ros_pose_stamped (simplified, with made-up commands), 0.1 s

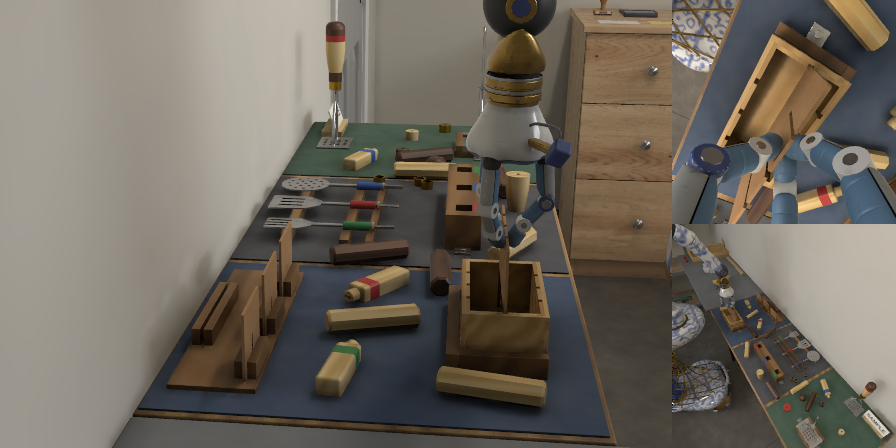R 407 21 135, 1 -1 -100, 100 1 1, 0, tips 0 -9 146, 6 4 146, -5 4 146. Base. Camera 455 1135 512, 12 -94 -32, -99 -12 0
pose: {position: {x: 0.4065, y: 0.0207, z: 0.1353}, orientation: {x: 0.704, y: 0.710, z: 0.000, w: 0.008}}
gripper: {position: 0.0000}
thumb: {thumb_x: 0.0000, thumb_y: -0.0093, thumb_z: 0.1463}
index: {index_x: 0.0057, index_y: 0.0042, index_z: 0.1458}
middle: {middle_x: -0.0051, middle_y: 0.0041, middle_z: 0.1461}
base: {forward: 0.0000, left: 0.0000, turn_left: 0.000}

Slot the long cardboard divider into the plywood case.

pose: {position: {x: 0.4064, y: 0.0203, z: 0.1150}, orientation: {x: 0.704, y: 0.711, z: 0.000, w: 0.008}}
gripper: {position: 0.0112}
thumb: {thumb_x: 0.0000, thumb_y: 0.0077, thumb_z: 0.1368}
index: {index_x: -0.0141, index_y: -0.0077, index_z: 0.1307}
middle: {middle_x: 0.0148, middle_y: -0.0089, middle_z: 0.1309}
base: {forward: -0.0001, left: 0.0000, turn_left: 0.000}
